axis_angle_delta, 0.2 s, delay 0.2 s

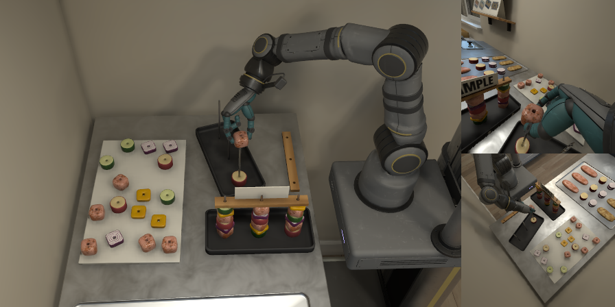R 426 -58 174, -15 48 -87, 96 29 0, 18, tips 13 18 104, 13 59 105, 5 37 53. Base. Camera 486 774 1055, -3 -66 -75, -100 3 1

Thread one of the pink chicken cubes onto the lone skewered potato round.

position: -0.1 0.0 -0.6; gripper: 0.2; thumb: 0.1 1.3 -0.3; index: 0.2 -1.1 -0.3; middle: 0.0 0.0 0.0
base: 0.0 0.0 0.0
